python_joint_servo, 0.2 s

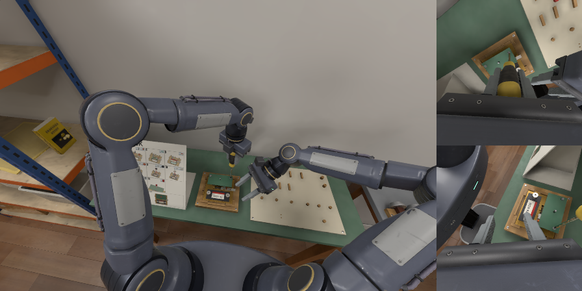R joints 37 46 58 114 -16 52 -87, 346 -38 1016, -31 64 -70, 90 44 0, 52. L joints -24 36 11 89 -25 69 10, 449 10 1076, 0 0 -100, -58 -81 0, 29. Torso joints 577. Base. Camera 51 10 1589, 66 10 -74, 14 -99 0
right.servo_j([0.647, 0.807, 1.004, 1.983, -0.271, 0.913, -1.510])
right.gripper.move(0.052)
left.servo_j([-0.417, 0.631, 0.199, 1.556, -0.441, 1.200, 0.182])
left.gripper.move(0.029)
torso.move(0.577)
base.move(0.000, 0.000, 0.000)

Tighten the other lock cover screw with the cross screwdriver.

left.servo_j([-0.494, 0.625, 0.087, 1.554, -0.376, 1.184, 0.621])
left.gripper.move(0.000)
